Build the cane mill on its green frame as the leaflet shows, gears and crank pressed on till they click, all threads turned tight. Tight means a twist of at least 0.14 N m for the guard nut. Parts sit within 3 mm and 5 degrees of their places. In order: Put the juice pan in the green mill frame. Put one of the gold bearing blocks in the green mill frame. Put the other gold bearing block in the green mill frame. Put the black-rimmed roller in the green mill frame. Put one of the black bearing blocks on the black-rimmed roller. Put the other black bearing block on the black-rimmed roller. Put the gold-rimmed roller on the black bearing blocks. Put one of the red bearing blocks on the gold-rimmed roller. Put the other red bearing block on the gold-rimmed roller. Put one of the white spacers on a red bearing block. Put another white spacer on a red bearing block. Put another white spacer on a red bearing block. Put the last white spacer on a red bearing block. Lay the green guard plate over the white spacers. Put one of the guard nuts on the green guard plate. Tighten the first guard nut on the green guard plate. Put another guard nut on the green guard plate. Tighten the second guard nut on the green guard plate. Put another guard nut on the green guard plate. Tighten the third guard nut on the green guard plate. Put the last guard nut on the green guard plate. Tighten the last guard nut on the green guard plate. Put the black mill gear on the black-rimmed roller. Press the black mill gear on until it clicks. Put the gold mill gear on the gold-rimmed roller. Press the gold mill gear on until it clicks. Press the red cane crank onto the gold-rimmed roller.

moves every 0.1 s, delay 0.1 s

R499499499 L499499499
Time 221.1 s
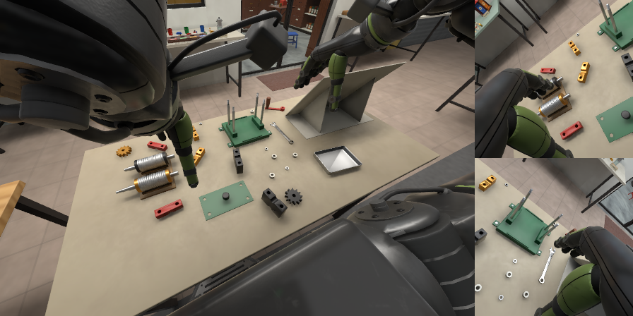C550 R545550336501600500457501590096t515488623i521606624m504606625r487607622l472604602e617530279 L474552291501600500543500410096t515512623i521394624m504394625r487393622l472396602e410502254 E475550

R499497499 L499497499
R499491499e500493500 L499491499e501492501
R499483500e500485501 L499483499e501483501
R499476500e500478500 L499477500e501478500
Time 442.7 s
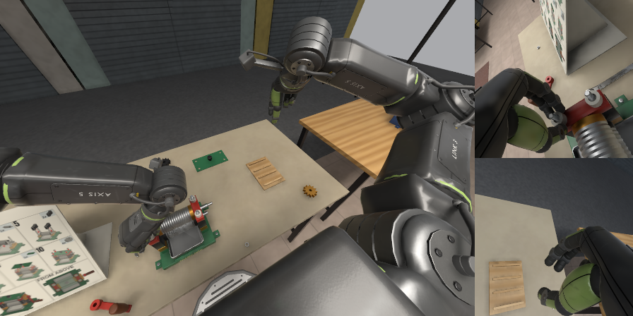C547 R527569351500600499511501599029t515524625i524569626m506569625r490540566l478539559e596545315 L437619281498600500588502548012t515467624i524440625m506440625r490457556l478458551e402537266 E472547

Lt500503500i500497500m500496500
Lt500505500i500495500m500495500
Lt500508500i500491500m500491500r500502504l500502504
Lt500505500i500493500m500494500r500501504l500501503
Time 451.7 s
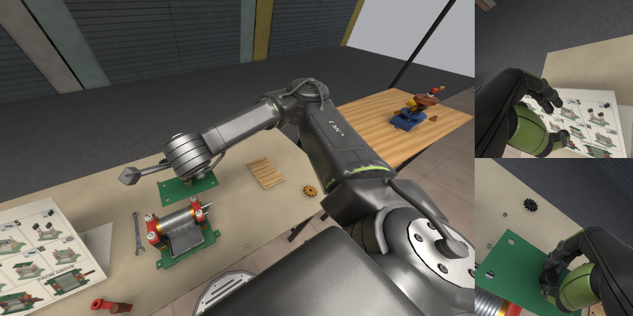C547 R461601312498600501455498589016t515530624i524560626m506561625r490542556l478542550e538549335 L378569272501600500589499455030t515476625i524430626m506431625r490460566l479461560e374532189 E472547

R501510473
R501504487
hold
R502499499499500500500
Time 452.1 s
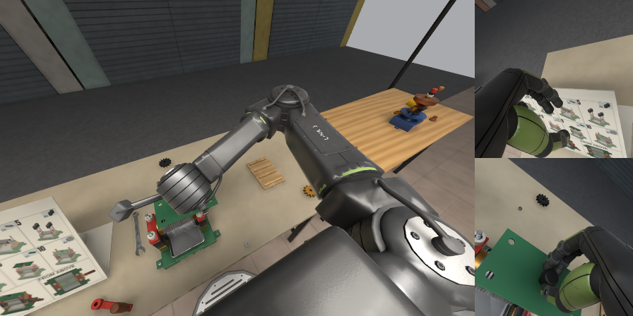C547 R461605302498600501455498589016t515530624i524560626m506561625r490542556l478542550e528553333 L379569272501600500589500455030t515476625i524430626m506431625r490460566l479461560e374532189 E472547

hold
hold
hold
R493498494502500499500
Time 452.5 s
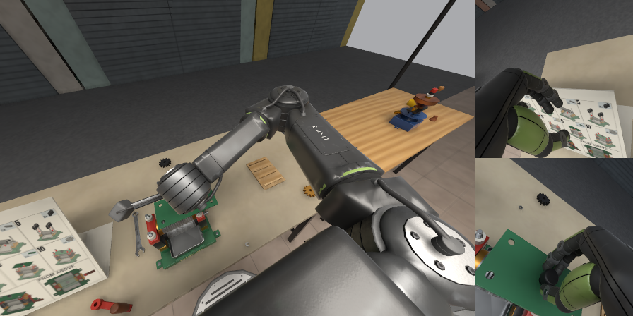C547 R461605302498600500455499589016t515530624i524560626m506561625r490542556l478542550e528553333 L378569272501600500589500455030t515476625i524430626m506431625r490460566l479461560e374532189 E472547

R484500489503500499500e472492492
R480501486503500499500e466486488
R481501487503500498500e469489488
R487501491503499499500
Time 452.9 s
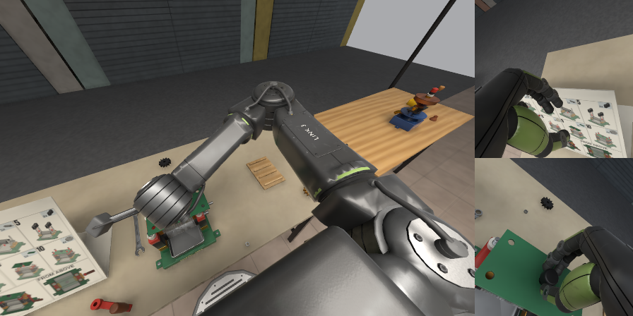C547 R453606298500600504455496589016t515530624i524560626m506561625r490542556l478542550e518550330 L378569272501600500589500455030t515476625i524430626m506431625r490460566l479461560e374532189 E472547

R495502496
hold
hold
R502498499
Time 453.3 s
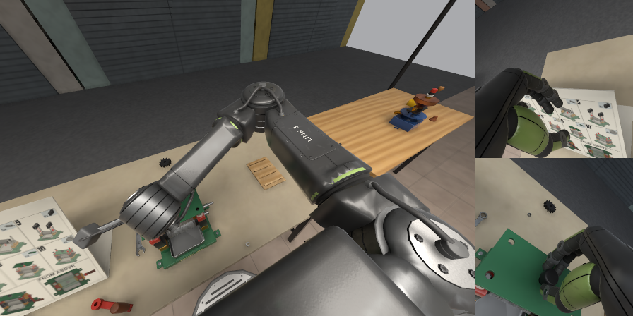C547 R451607296500600506454495589016t515530624i524560626m506561625r490542556l478542550e513549328 L379569272501600500589500455030t515476625i524430626m506431625r490460566l479461560e374532189 E472547

hold
hold
hold
R501499500
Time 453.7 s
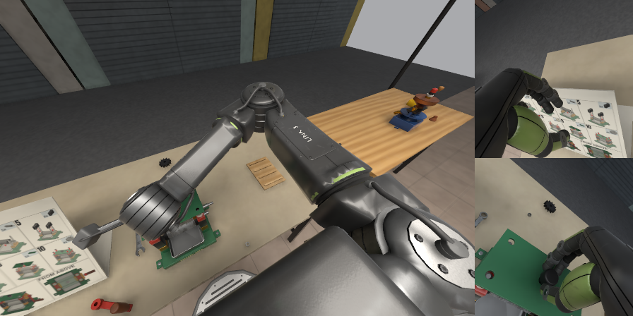C547 R451607296500600506454495589016t515530624i524560626m506561625r490542556l478542550e513549328 L379569272501600500589499455030t515476625i524430626m506431625r490460566l479461560e374532189 E472547

R501501500
R502503499499500500500
R502504499
R501504499
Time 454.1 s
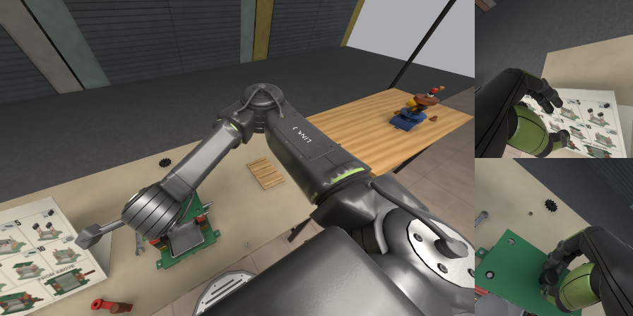C547 R451609296500600505454496589016t515530624i524560626m506561625r490542556l478542550e513550328 L379569272501600500589500455030t515476625i524430626m506431625r490460566l479461560e374532189 E472547

R501503499
hold
R502499500
hold
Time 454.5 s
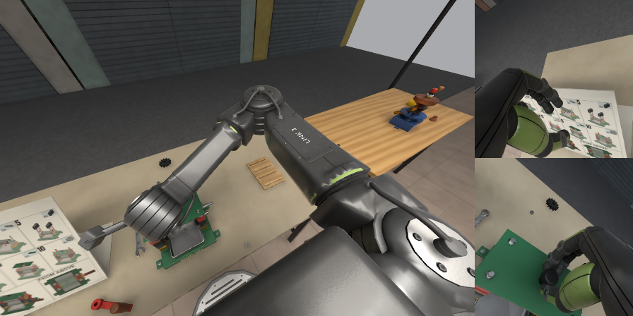C547 R451610296500600505454496589016t515530624i524560626m506561625r490542556l478542550e512551328 L379569272501600500589499455030t515476625i524430626m506431625r490460566l479461560e374532189 E472547

hold
hold
hold
R501500499
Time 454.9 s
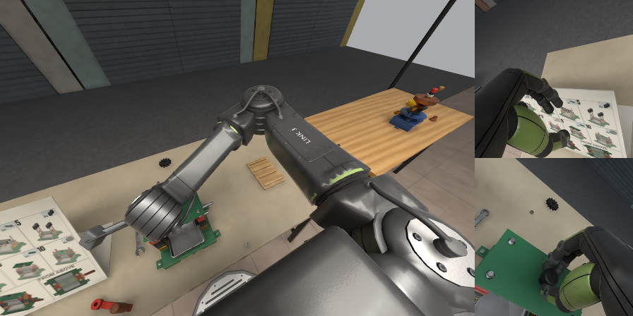C547 R451610296500600505454496589016t515530624i524560626m506561625r490542556l478542550e513551328 L379569272501600500589500455030t515476625i524430626m506431625r490460566l479461560e374532189 E472547

R501502499
R501503499
R501502499t501512497i498492498m500495498
Rt500504499i499497499m500498499
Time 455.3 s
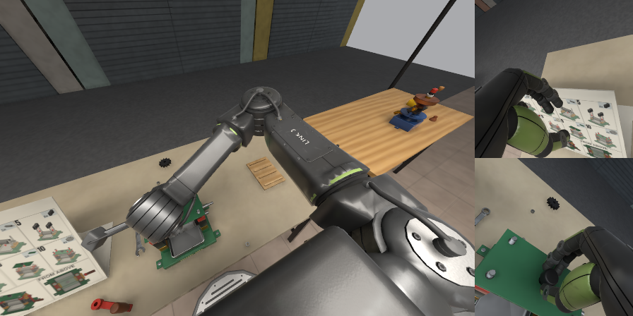C547 R451612296500600505454496589016t515530624i524561626m506561625r490542556l478542550e512552328 L379569272501600500589499455030t515476625i524430626m506431625r490460566l479461560e374532189 E472547

R502499500t500499500i500501500m500501500
Rt500497500i500503500m500503500
Rt500495500i500505500m500505500
Rt500489500i500514499m500511500r500500503l500499503
